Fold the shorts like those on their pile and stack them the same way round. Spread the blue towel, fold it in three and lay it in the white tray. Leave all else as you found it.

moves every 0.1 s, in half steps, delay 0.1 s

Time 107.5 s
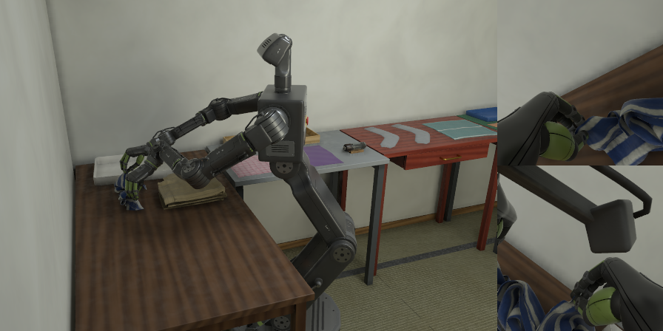C522 R367694721454587479421450464000t515549620i522554625m505555625r488551622l472552610e468641778 L382704680484598489578519559000t517453621i522442626m504448624r487450622l472448609e454663638

R505468497499502504500e499480506 L510464475495506507500
R505466497e499484506 L513462472497506508500
R507466497497502504500e499492506 L515462470497506508500
R505464497 L516460466495506507500
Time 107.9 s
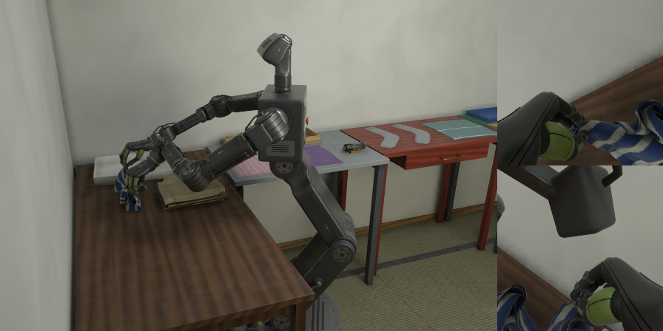C522 R367688720452585479422448466000t515549620i522554625m505555625r488550622l472552610e469638781 L384696675479597487580525555000t517453621i522442626m504448624r487450622l472448609e454663630

R507466495499502504500 L516460464495506507500
R507466495499502504500 L515458460497506506500
R507466495 L517458460497506506500
R505464495497500504500m500492497 L517458458495506507500e502482454
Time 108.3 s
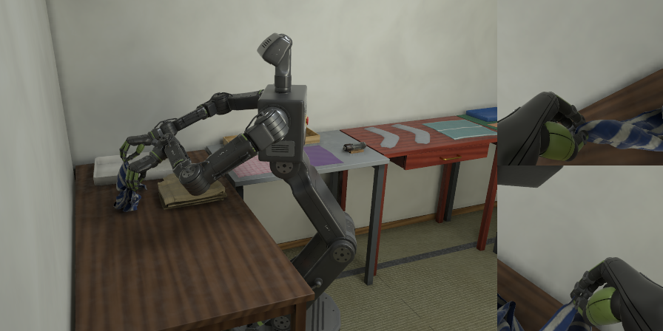C522 R368680719449584479423445467000t515549620i522554625m505555625r488550622l472552610e469635783 L387688667473595485581531550000t517453621i522442626m504448624r487450622l472448609e455661620

R507466495497502504500 L517460458495504507500
R507466495499502504500 L517458458495504507500
R507466495499502504500l500499500 L519458461497506508500
R507466495 L517460460497506506500
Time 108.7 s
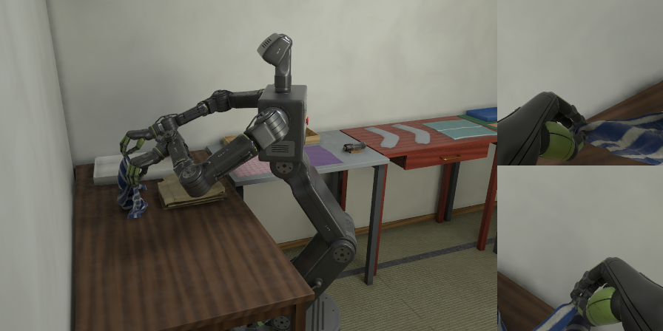C522 R369673718447582479424443469000t515548620i522554625m504554625r488550622l472552610e470633785 L390679658468593482581537546000t517453621i522442626m504448624r487450622l472448609e456658610

R507468495499502504500 L517462462495506505500
R505468495 L517462462495504505500
R507466493 L517460460497504506500
R507462493498500502500 L518458456499504506500
